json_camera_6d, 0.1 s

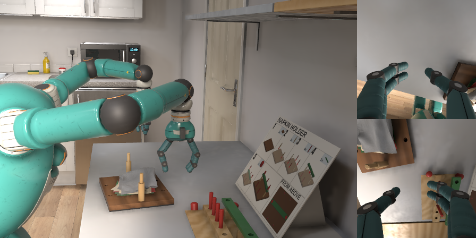R 2 146 1231, -2 97 22, 98 -2 18, 56, tips 0 -43 146, 12 30 147, -12 30 147. L -148 44 1680, -4 97 22, 44 21 -87, 34, tips 0 26 146, 12 -25 147, -12 -25 146. Base. Camera 559, 3 -98 -22
{"right": {"position": [0.002, 0.146, 1.231], "rotation": [-0.177, -0.223, 0.959, 0.984, -0.019, 0.177], "gripper": 0.056, "thumb": [0.000, -0.043, 0.146], "index": [0.012, 0.030, 0.147], "middle": [-0.012, 0.030, 0.147]}, "left": {"position": [-0.148, 0.044, 1.680], "rotation": [0.898, -0.065, 0.436, 0.439, 0.214, -0.873], "gripper": 0.034, "thumb": [0.000, 0.026, 0.146], "index": [0.012, -0.025, 0.147], "middle": [-0.012, -0.025, 0.146]}, "base": [0.000, 0.000, 0.000]}

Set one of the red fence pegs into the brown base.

{"right": {"position": [0.025, 0.147, 1.228], "rotation": [-0.177, -0.222, 0.959, 0.984, -0.023, 0.177], "gripper": 0.041, "thumb": [0.000, -0.032, 0.146], "index": [0.012, 0.025, 0.147], "middle": [-0.012, 0.025, 0.147]}, "left": {"position": [-0.148, 0.044, 1.680], "rotation": [0.898, -0.064, 0.436, 0.439, 0.213, -0.873], "gripper": 0.034, "thumb": [0.000, 0.026, 0.145], "index": [0.012, -0.025, 0.147], "middle": [-0.012, -0.025, 0.146]}, "base": [0.000, 0.000, 0.000]}
